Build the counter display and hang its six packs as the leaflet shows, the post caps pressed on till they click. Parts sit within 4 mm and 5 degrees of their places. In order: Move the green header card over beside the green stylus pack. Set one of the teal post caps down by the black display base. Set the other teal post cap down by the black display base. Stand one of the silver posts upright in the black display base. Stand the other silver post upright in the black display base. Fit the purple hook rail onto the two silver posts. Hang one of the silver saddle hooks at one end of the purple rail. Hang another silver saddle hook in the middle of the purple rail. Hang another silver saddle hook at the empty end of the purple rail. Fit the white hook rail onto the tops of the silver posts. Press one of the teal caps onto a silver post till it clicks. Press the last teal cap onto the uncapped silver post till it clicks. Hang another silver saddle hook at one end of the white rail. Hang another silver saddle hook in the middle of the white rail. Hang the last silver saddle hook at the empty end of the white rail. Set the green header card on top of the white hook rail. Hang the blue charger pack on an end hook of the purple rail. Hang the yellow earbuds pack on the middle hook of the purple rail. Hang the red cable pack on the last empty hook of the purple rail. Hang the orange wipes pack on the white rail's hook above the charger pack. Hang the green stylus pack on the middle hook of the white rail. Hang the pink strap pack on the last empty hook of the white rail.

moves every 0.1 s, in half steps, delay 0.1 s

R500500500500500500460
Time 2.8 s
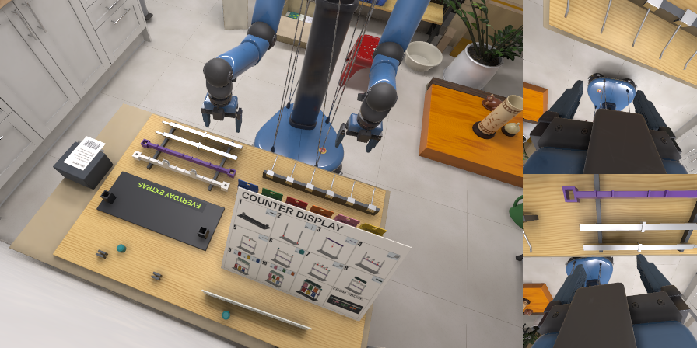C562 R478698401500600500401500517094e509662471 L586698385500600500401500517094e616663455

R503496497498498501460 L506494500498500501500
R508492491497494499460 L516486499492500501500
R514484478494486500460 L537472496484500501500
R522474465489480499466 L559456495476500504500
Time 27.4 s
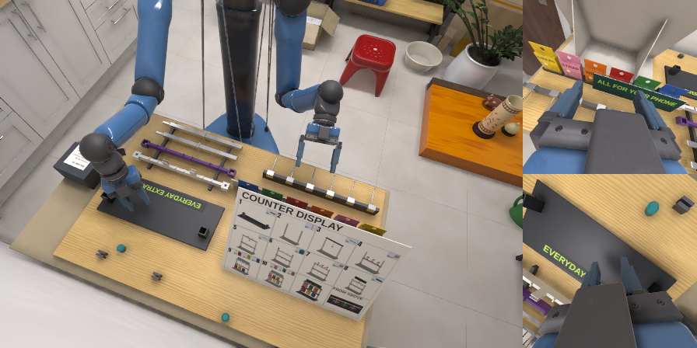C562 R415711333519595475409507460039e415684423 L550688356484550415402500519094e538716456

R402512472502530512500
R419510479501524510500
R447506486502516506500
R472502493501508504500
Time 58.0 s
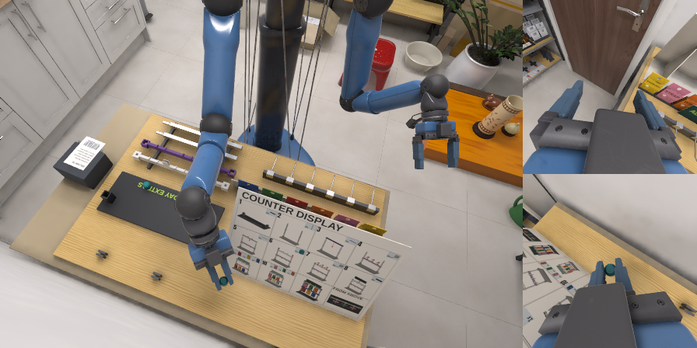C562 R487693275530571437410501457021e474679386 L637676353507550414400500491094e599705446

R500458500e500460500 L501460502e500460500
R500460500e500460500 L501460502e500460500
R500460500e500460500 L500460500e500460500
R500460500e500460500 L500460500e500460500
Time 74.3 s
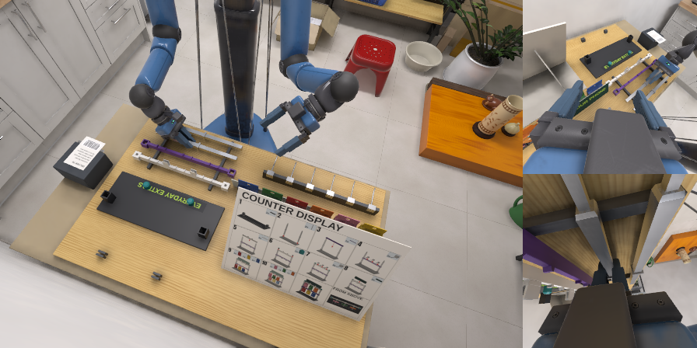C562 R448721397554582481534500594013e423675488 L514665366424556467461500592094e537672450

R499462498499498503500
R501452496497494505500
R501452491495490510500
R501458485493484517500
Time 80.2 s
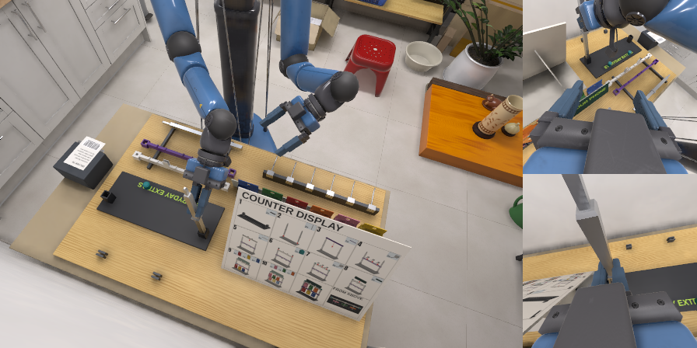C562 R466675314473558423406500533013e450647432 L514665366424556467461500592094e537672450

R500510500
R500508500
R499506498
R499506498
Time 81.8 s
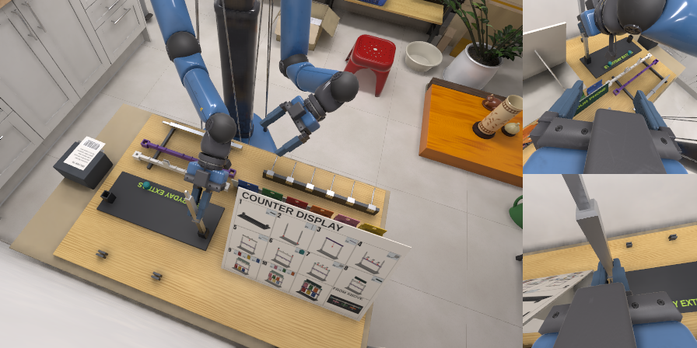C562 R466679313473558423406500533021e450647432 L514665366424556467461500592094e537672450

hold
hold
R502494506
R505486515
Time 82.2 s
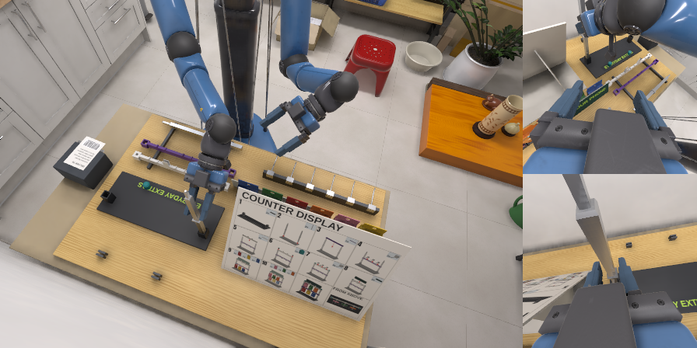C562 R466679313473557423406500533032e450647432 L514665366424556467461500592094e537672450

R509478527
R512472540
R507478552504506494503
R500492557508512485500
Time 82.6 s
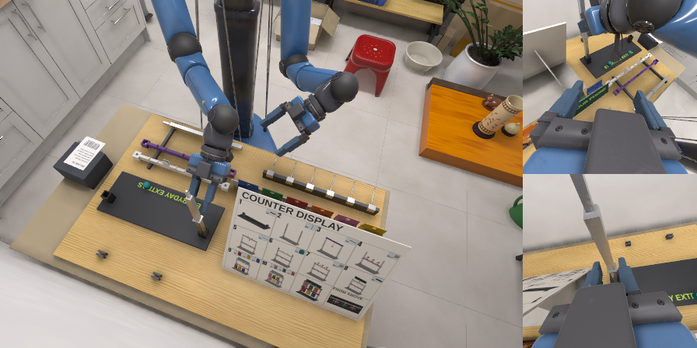C562 R468674319473557423406500533032e450651436 L514665365424556467461500592094e537672450

R493506555510516480500
R488518553513520475500
R484524554514522472500
R484524554514522474500
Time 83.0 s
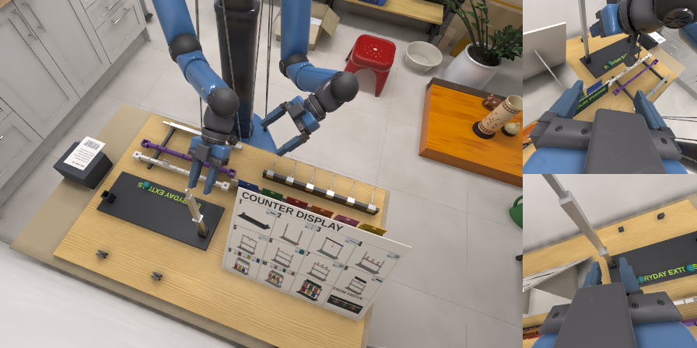C562 R468675331474567430411511544035e448656442 L514665366424556467461500592094e537672450

R486524553514522474500
R487524555514522472500
R487522555514522472500
R486522553514522474500
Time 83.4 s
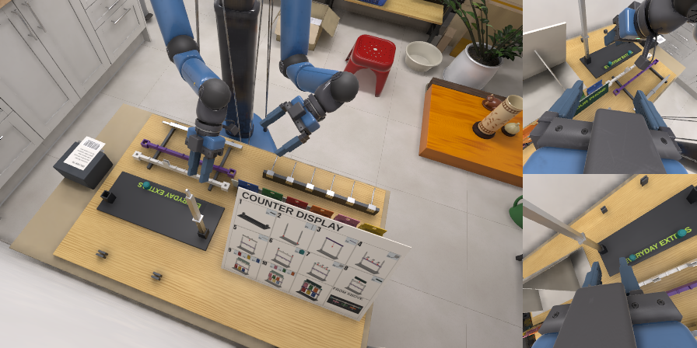C562 R465680343478578442423523560035e445660446 L514665366424556467461500592094e537672450

R486522553514522474500
R488522553514522472500
R489522554514522472500
R489522554514522474500
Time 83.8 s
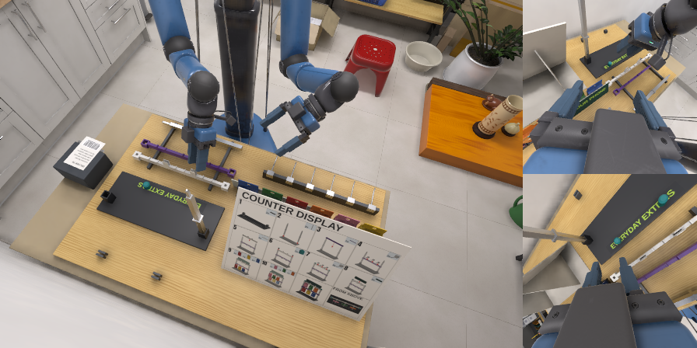C562 R462685355487587453441531574035e440664451 L514665366424556467461500592094e537672450

R489522554514522474500
R489522554514520472500
R488520553514520472500
R488520553514522474500
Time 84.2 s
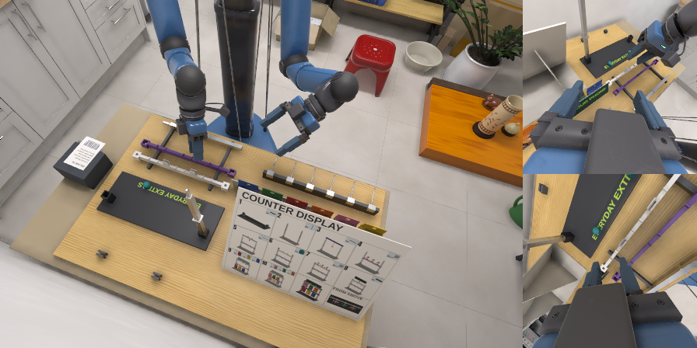C562 R460690368500593463461534586035e435668458 L514665366424556467461500592094e537672450

R490520552514522474500
R491520554514522474500
R491518554514520472500
R490518552512520473500
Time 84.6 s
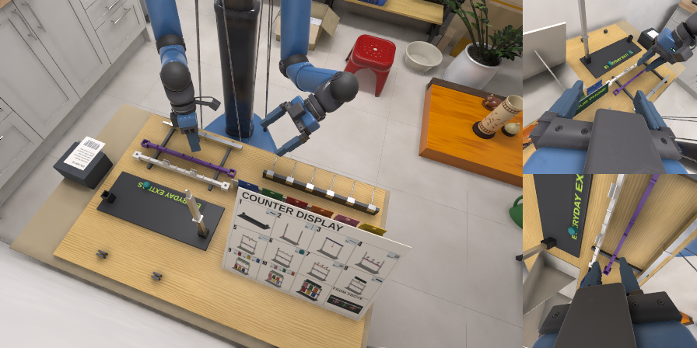C562 R458695379514595472483530594035e430671466 L514665366424556467461500592094e537672450

R490518552512522473500
R490518552514522472500
R490518552514522474500
R490518552514520474500
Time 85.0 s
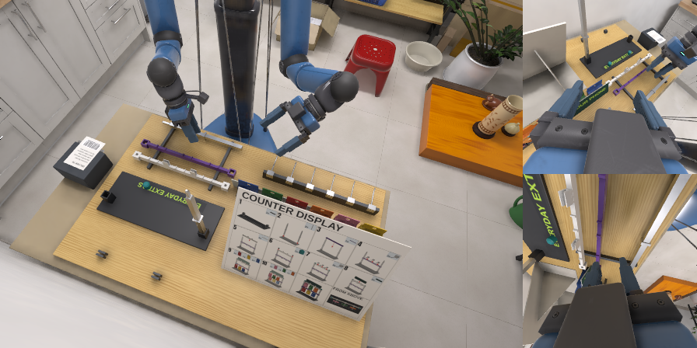C562 R456699391530593477504523597035e426674478 L514665366424556467461500592094e537672450

R489518550514520472500
R489518550514522472500
R491522547513520475500
R493530542512518479500
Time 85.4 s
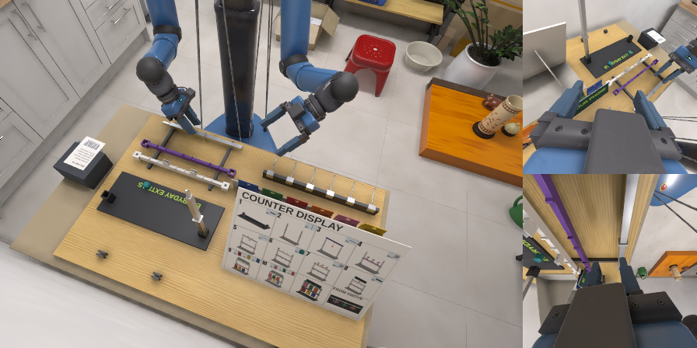C562 R454703402546587480524509597035e423675490 L514665366424556467461500592094e537672450

R495534529508512485500
R497534516504506492500
R497524505
R500510500
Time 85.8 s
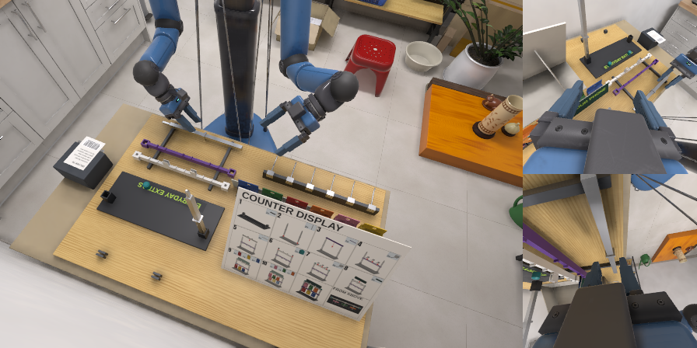C562 R453710409554582481534500594035e423675499 L514665366424556467461500592094e537672450

hold
hold
hold
hold
R500512500
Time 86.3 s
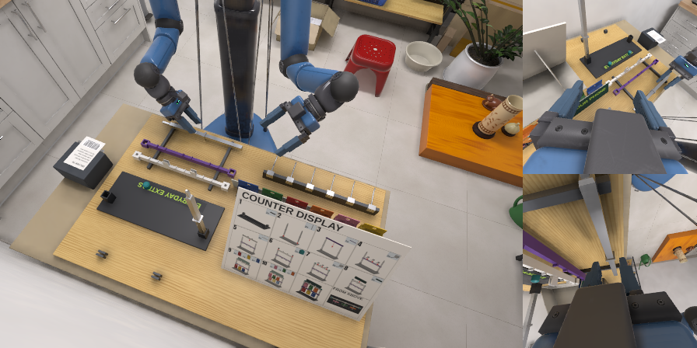C562 R453711409554582481534500594035e423675500 L514665366424556467461500592094e537672450

R500524500
R500532500
R500536500
R500532500
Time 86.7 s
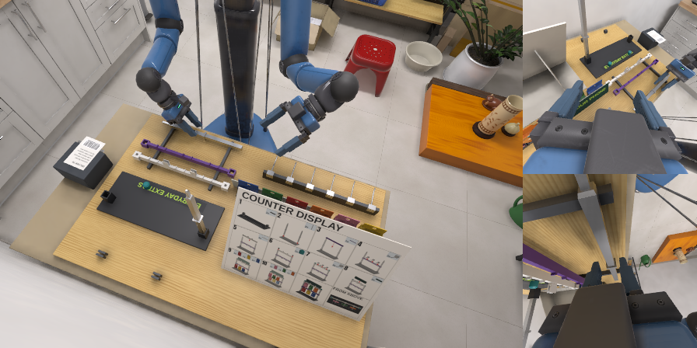C562 R453717409554582481534500594035e423675500 L514665366424556467461500592094e537672450

R499524503
R499514503
R500504500
hold
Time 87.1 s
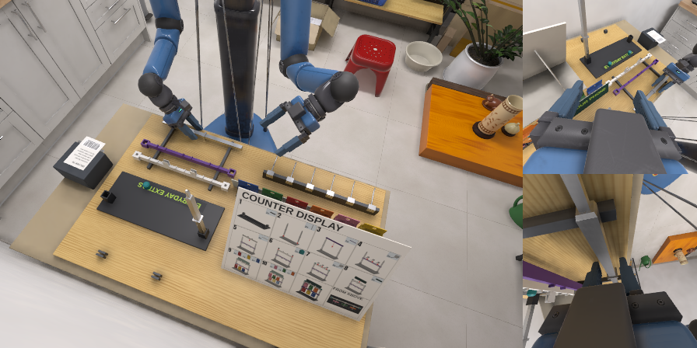C562 R452721409554582481534500594035e423675501 L514665366424556467461500592094e537672450

R500498500500500500465
hold
hold
hold
hold
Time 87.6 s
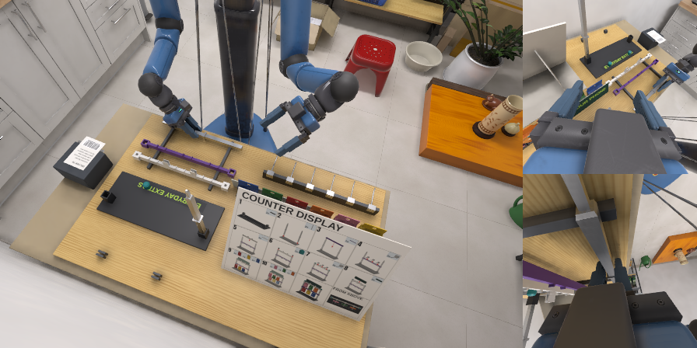C562 R452721409554582481534500594014e423675501 L514665366424556467461500592094e537672450

hold
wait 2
R500488500
R500474500
R497460499498498501500
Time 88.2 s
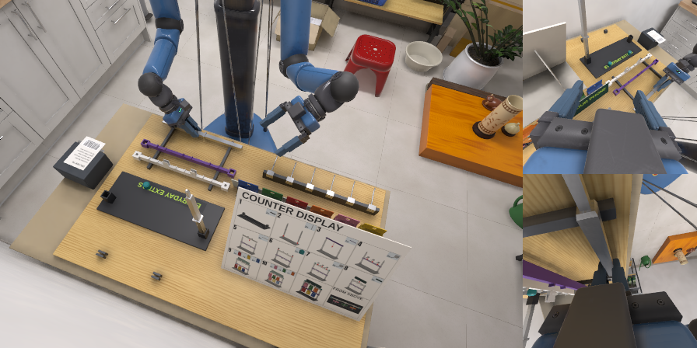C562 R452720409554582481534500594013e423675501 L514665366424556467461500592094e537672450

R494454496497496503500
R490456489493492511500
R483462480489486516500
R477468474484482522500
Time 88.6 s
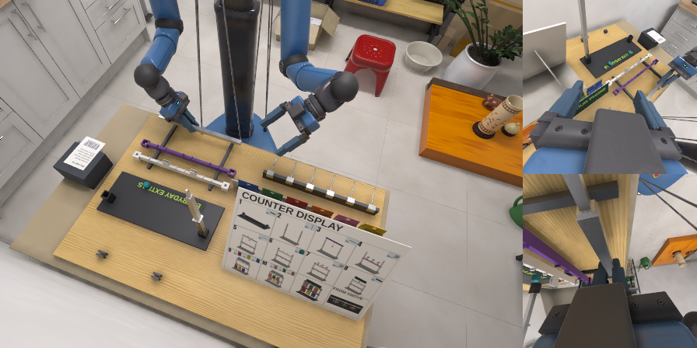C562 R451711408551584480530504595013e423675499 L514665366424556467461500592094e537672450

R473472471483482525500
R473472469483482525500
R471470470481480525500
R467468465481480525500
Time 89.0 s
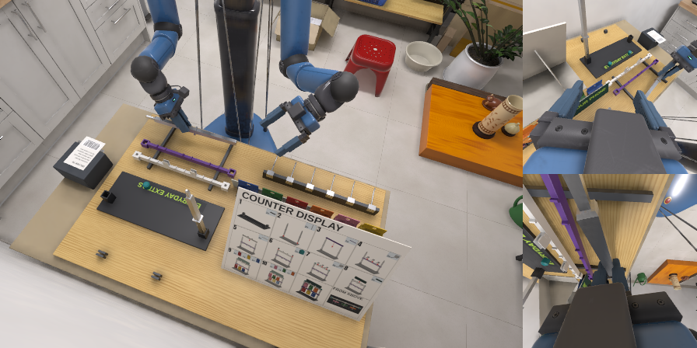C562 R445705402538589476515520597013e423675493 L514665365424556467461500592094e537672450

R463468460483482525500
R459466455483482525500
R457464453484480527500
R453462448484480527500
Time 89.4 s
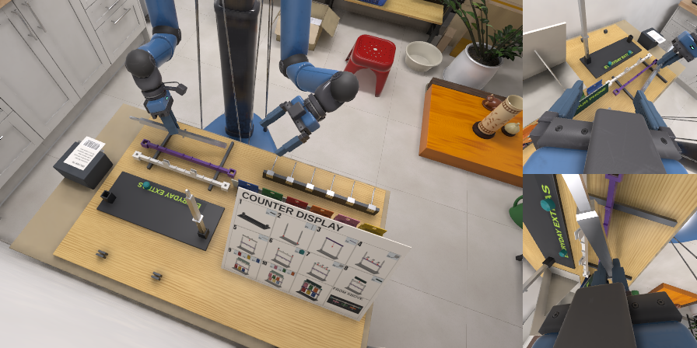C562 R437698393524592468495534594013e423675486 L514665366424556467461500592094e537672450

R450460445486482526500
R448460446486482526500
R450462447487482525500
R459468455488486521500
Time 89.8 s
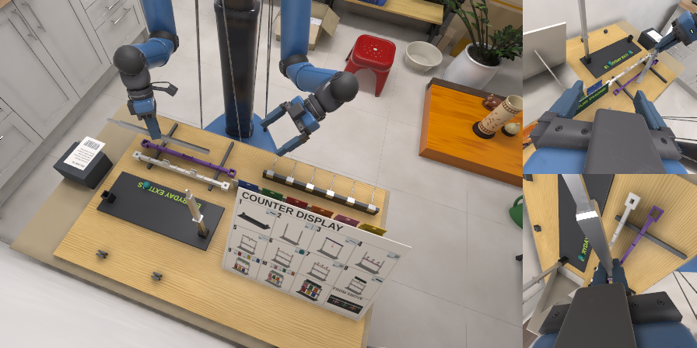C562 R426689382511591461473541587013e422674475 L514665366424556467461500592094e537672450

R466474463491490516500
R467474465491490516500
R463470458490486520500
R456466451489484525500
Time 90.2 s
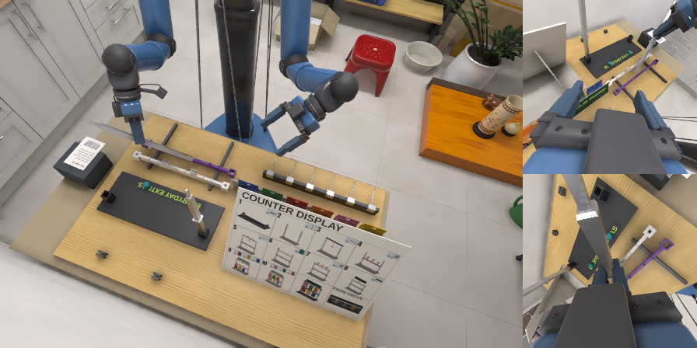C562 R417683373502589455459542581013e421672467 L514665366424556467461500592094e537672450

R450464447487482525500
R450464447486480528500
R456464450486482528500
R459466455486482528500
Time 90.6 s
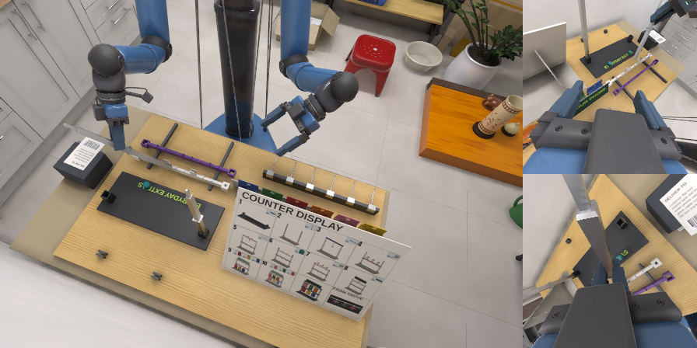C562 R407675361491584447440538570013e419669459 L514665365424556467461500592094e537672450

R461468458489480529500
R466472463489482529500
R470476466489482529500
R473480471489482529500
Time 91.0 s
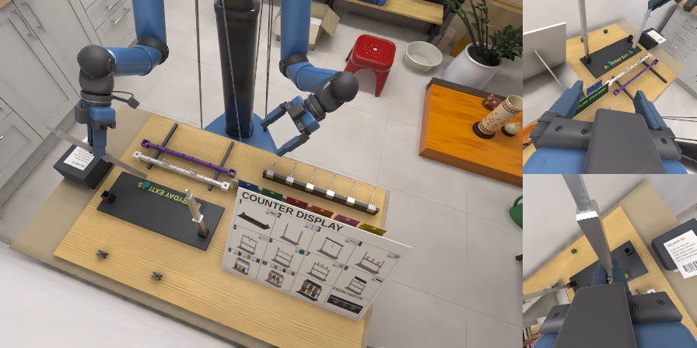C562 R398669352482576438423528558013e418667455 L514665366424556467461500592094e537672450

R475480475489482529500
R479482475489482529500
R480484477489482529500
R483492480492484526500
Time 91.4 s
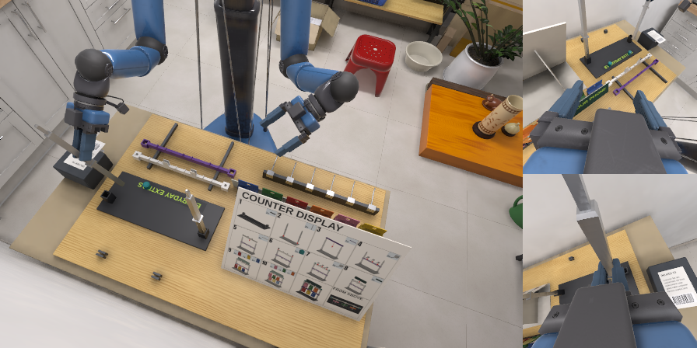C562 R392665345475566429411513544013e417667455 L514665366424556467461500592094e537672450

R485502482492486522500
R490512489494490515500
R495518497
R498512501499498503500
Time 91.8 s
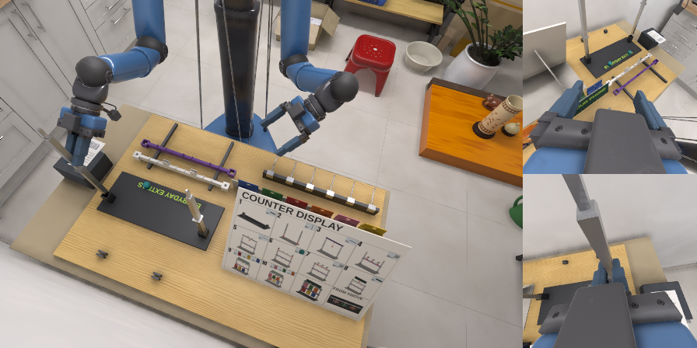C562 R389665342472558423406500534013e417668457 L514665365424556467461500592094e537672450

hold
hold
hold
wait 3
R500500500
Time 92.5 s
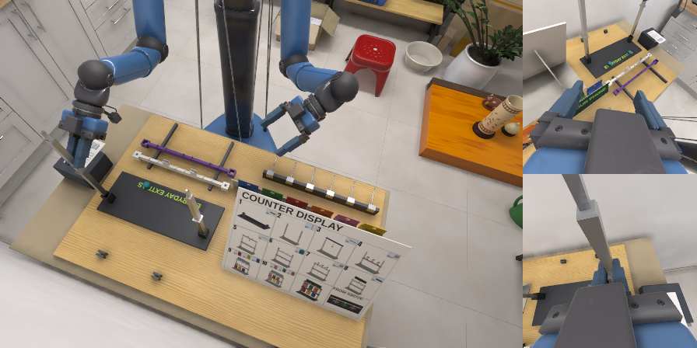C562 R389667342472557423406499533013e417668458 L514665365424556467461500592094e537672450

R499504498
R499508498
R500510500
R501512502
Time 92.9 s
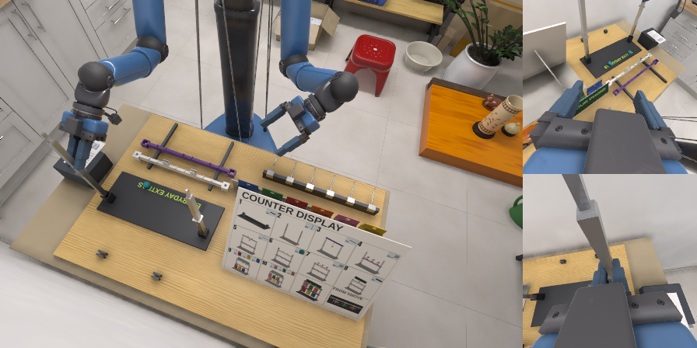C562 R388668341472557423406499533013e417668458 L514665366424556467461500592094e537672450

R501510502
R501510502
R500510500498500501500
R499512498
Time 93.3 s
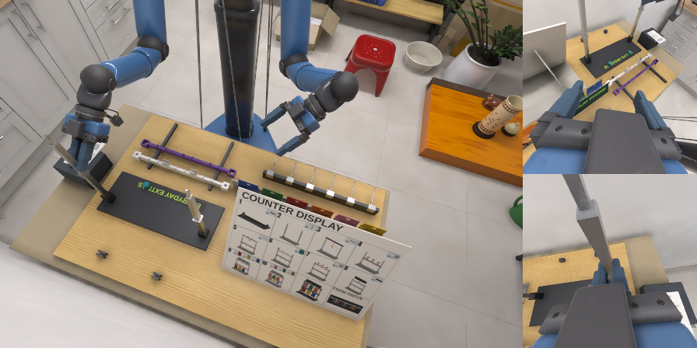C562 R389671342473557423406499533013e417669459 L514665366424556467461500592094e537672450

R499510498
R499510498
R500510500
R500508500
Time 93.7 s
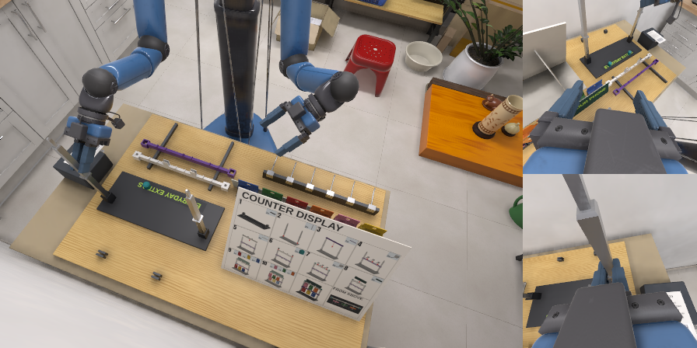C562 R389673341472558423406499533013e417669460 L514665366424556467461500592094e537672450

R499510498
R499510498
R500510500
R500510500
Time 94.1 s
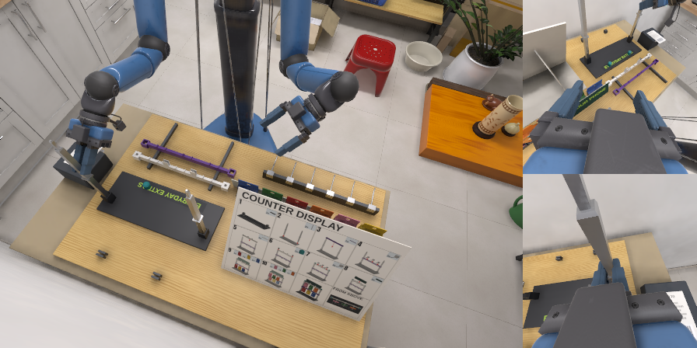C562 R389675341472558423406499533013e418669460 L514665366424556467461500592094e537672450

R499510498
R499508498
R498504501
R498504501
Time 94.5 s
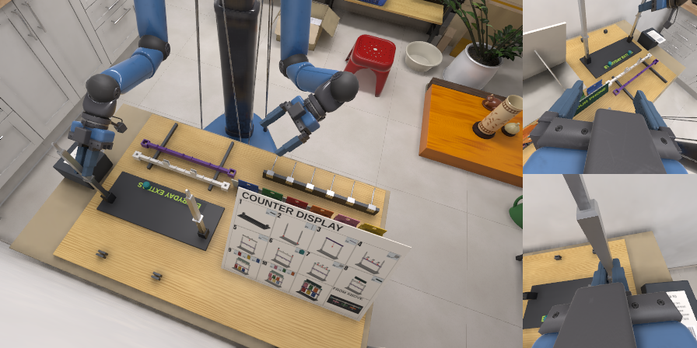C562 R389678341472558423406499533013e418670461 L514665366424556467461500592094e537672450

R500504500
R499504498
hold
hold
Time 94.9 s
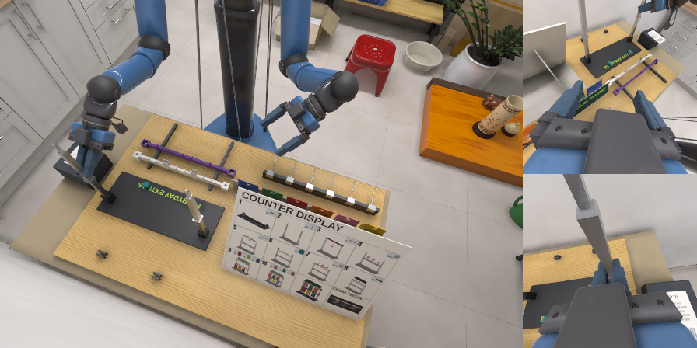C562 R389679341472557423406499533013e418670462 L514665366424556467461500592094e537672450

hold
hold
R500500500
hold
hold
R500500500500500500519
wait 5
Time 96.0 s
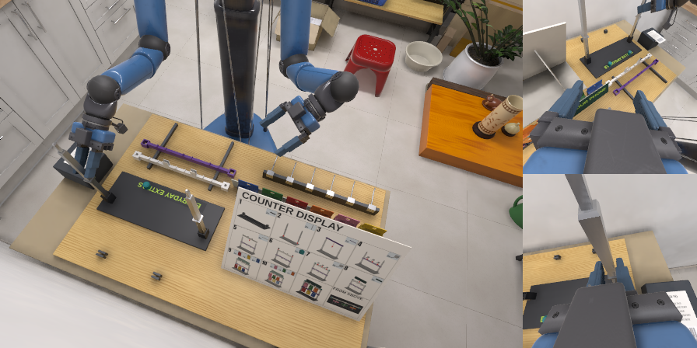C562 R389679341472557423406499533031e418670462 L514665366424556467461500592094e537672450

R501496504
R502488512
R508478525
R515470537500498500500
